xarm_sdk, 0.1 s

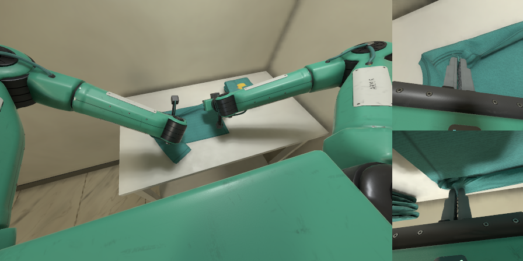R 600 -237 34, 77 -1 -64, 0 100 -1, 3. L 552 -24 44, 80 0 -60, -29 -87 -40, 4. Camera 124 -22 530, 54 -16 -82, -29 -96 0
right.set_servo_cartesian([600.2, -236.7, 33.6, -179.0, 50.2, -179.5])
right.set_gripper_position(24)
left.set_servo_cartesian([551.8, -24.3, 43.6, -146.7, -43.9, -43.2])
left.set_gripper_position(29)

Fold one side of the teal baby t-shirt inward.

right.set_servo_cartesian([598.0, -237.6, 32.4, -178.9, 50.2, -179.4])
right.set_gripper_position(0)
left.set_servo_cartesian([546.6, -24.3, 37.6, -146.6, -44.2, -43.3])
left.set_gripper_position(22)
